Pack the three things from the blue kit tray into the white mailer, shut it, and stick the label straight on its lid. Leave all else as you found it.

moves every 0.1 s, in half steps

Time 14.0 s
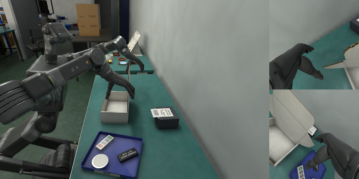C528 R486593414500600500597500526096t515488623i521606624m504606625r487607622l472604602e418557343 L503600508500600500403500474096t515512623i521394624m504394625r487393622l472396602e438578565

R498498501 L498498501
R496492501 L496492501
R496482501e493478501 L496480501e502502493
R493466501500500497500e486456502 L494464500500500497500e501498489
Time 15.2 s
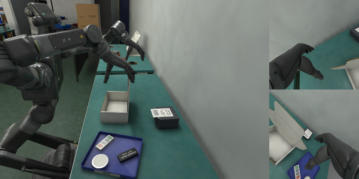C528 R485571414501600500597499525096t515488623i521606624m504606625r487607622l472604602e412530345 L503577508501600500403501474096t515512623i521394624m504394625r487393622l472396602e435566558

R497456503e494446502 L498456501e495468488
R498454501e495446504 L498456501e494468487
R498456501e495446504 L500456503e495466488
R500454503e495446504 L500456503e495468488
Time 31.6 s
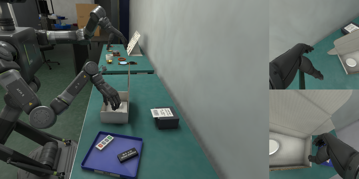C528 R473619429500600500592500460048t515516624i521579625m504579625r487581622l472583609e406607386 L474559506500600500402500479096t515512623i521394624m504394625r487393622l472396602e407553553

R524498375499534498500i500502500e481484442
R528502380499536498500e485486455
R536506383498536501500
R541512389500536500500
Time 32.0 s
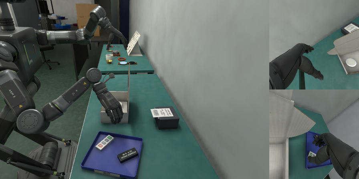C528 R480620404499600500579501438051t515514625i521580625m504580625r487581622l472583609e403603376 L474559506500600500402500479096t515512623i521394624m504394625r487393622l472396602e407553553

R547518393499534498500
R549522398499534498500
R555530404497536500500
R555536414499534498500
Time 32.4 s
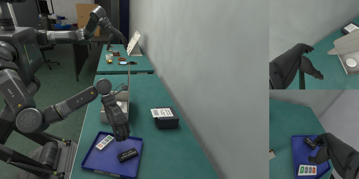C528 R489625386499600500564501423051t515514625i521580625m504580625r487581622l472583609e404601374 L474559506500600500402500479096t515512623i521394624m504394625r487393622l472396602e407553553

R550536430499528498500
R539530447499522498500
R523518472499514498500
R509508489499508498500
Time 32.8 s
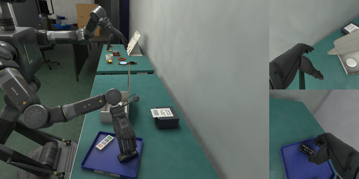C528 R498632373499600500550500413051t515514625i521580625m504580625r487581622l472583609e409598378 L474560506500600500402500479096t515512623i521394624m504394625r487393622l472396602e407553553

hold
R498498501
hold
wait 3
R498496504
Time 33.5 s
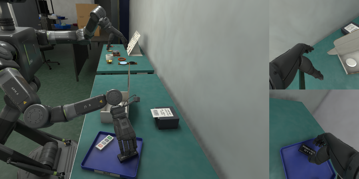C528 R498632373500600500549500413051t515514625i521580625m504580625r487581622l472583609e409598378 L474559506500600500402500479096t515512623i521394624m504394625r487393622l472396602e407553553

hold
hold
hold
R499506498t500499500m500501500
R500518497500498500500
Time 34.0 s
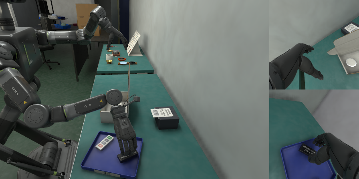C528 R499633373500600500549500413051t515514625i521580625m504580625r487581622l472583609e409598378 L474559506500600500402500479096t515512623i521394624m504394625r487393622l472396602e407553553

R500534497
R502542499499498498500e496506501
R502542499
R499532498t500503500i500497500m500497500r500497500l500498500
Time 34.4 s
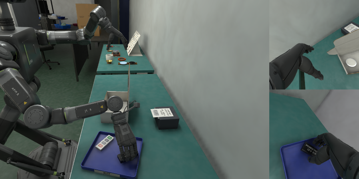C528 R499641373500600499550499413052t515513625i521580625m504581625r487581622l472583609e409600379 L474559506500600500402500479096t515512623i521394624m504394625r487393622l472396602e407553553

R498518501t500508500i500492500m500491500r500491500l500492500
R498506501t500512500i500488500m500488500r500488500l500489500
R498498501t500512500i500488500m500488500r500487500l500489500
Rt500510500i500496500m500494500r500494500l500494500
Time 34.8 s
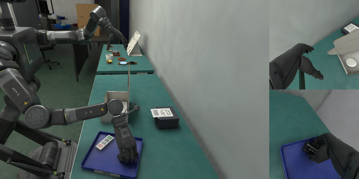C528 R499644373500600499550499413036t515520625i521572625m504572626r487572622l472574609e408600379 L474559506500600500402500479096t515512623i521394624m504394625r487393622l472396602e407553553

Rt500506498m500499499r500498499l500496500
Rt501518495i500494498m500498498r501497499
Rt502528491i499488497m500494497r501496499
R498492501t502529491i499486496
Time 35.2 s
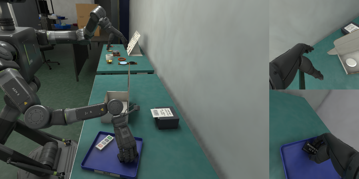C528 R499644373500600500550499413034t516522624i521571625m504571625r487570622l472569609e408600379 L474559506500600500402500479096t515512623i521394624m504394625r487393622l472396602e407553553

R497482503t501529491i499484496m501491497r500495499l500498500
R495464504500498500500
R492444509500494500500
R483430523500488500500t500528491
